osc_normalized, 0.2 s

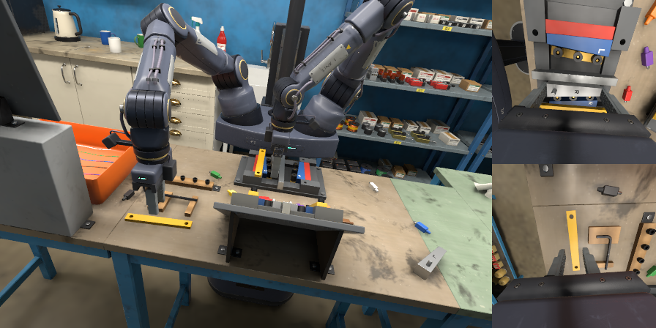R 621 -253 59, 0 0 -100, -100 -6 0, 33. L 346 7 47, 0 0 -100, 100 1 0, 100. Base. Camera 1085 -26 487, -85 -6 -52, -14 99 10

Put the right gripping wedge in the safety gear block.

[0.000, 0.000, 0.000, 0.000, 0.000, 0.000, 0.40, 0.000, 0.001, -0.028, 0.000, 0.000, 0.000, -0.63, 0.000, 0.000, 0.000]
